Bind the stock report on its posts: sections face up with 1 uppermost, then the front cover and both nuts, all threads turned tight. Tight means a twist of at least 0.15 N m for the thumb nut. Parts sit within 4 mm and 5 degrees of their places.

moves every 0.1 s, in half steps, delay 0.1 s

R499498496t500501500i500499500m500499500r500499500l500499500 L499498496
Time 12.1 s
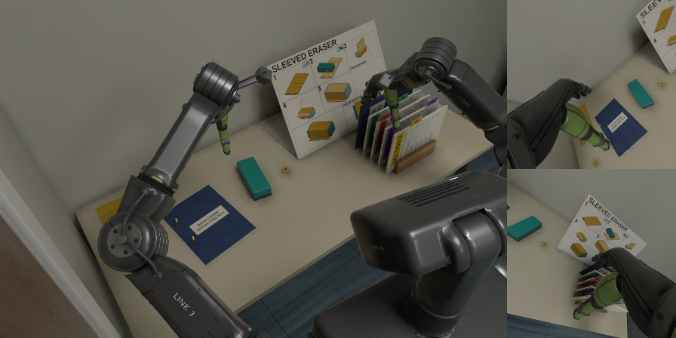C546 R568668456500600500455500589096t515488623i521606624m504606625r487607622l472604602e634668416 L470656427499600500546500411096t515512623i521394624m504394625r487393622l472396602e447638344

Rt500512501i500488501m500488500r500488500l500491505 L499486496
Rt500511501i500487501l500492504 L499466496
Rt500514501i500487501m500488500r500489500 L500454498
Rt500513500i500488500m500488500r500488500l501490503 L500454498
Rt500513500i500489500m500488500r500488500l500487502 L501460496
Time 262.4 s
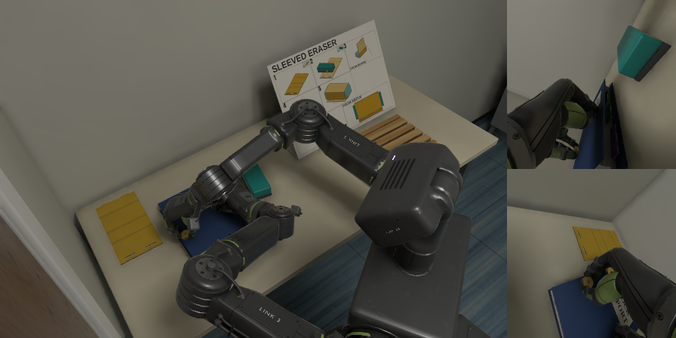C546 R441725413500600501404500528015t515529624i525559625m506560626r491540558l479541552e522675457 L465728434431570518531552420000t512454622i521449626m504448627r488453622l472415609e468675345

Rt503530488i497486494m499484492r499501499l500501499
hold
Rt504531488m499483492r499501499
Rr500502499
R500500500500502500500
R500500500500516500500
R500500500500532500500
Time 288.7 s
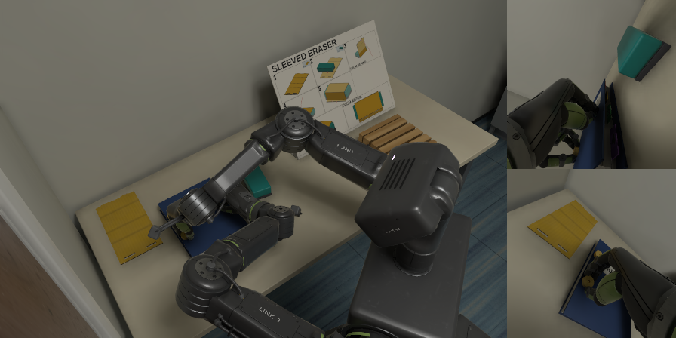C546 R441726413500600500441500581015t510530623i524561625m505560625r491540558l479540552e513669443 L465728434431570518531552420000t512454622i521449626m504449626r488453622l472415609e468675345

hold
hold
R500498498500506500500t513525490r500501499l500501499
R500498498500514500500
R500500498500516500500
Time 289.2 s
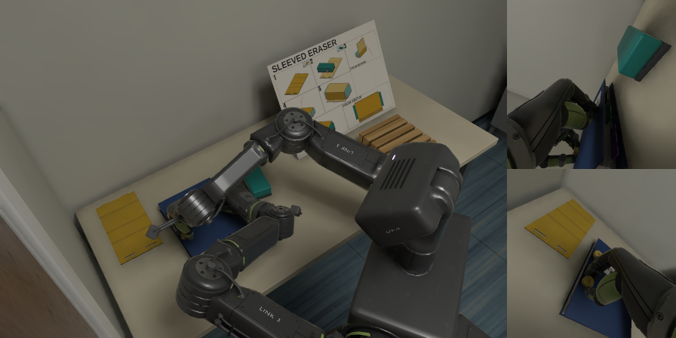C546 R441726413500600500445500584015t510530623i523561625m505560625r490542556l478542551e513669441 L465728434431570518531552420000t512454622i521449626m504449626r488453622l472415609e468675345

R500498498500516500500
hold
hold
R502500500500502500500
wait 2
R500498500500508500500
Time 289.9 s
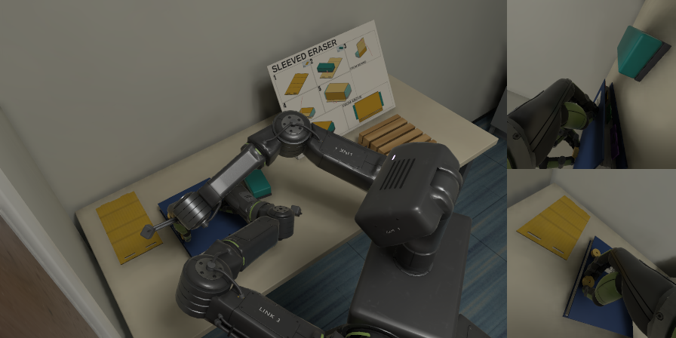C546 R441726413500600500451500587015t515530623i523560625m505560625r490542556l478542551e512669440 L465728434431570518531552420000t512454622i521449626m504449626r488453622l472415609e468675345

R500498500500514500500
R500500500500516500500
R500500500500516500500
R502498500500512500500t506525491m501487494r500501500
hold
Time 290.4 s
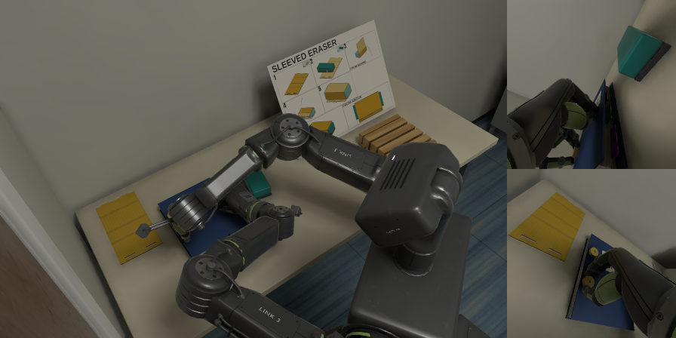C546 R441726413500600500461500592015t515530623i523560625m505561625r490542556l478542551e510670437 L465728434431570518531552420000t512454622i521449626m504449626r488453622l472415609e468675345

hold
R500500500500508500500t506526490m499486493
R500500500500516500500t507528489i498486495m499485493
R500498500500520500500t507528489
R502498500500518498500
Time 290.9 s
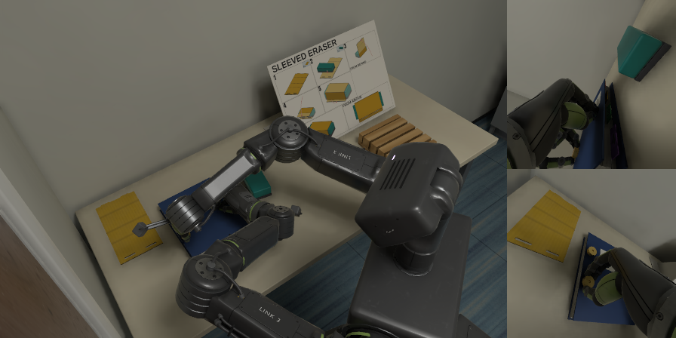C546 R441726413500600500469500595015t514530623i524560625m506561625r490543556l478542551e509670434 L465728434431570518531552420000t512454622i521449626m504449626r488453622l472415609e468675345

R502500500500512500500
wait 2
Rt507521493i497490497m500488495
Rt502507498i499497499m500496498
Rt500499500i500501500m500501500
Rt500497500i500503500m499503500
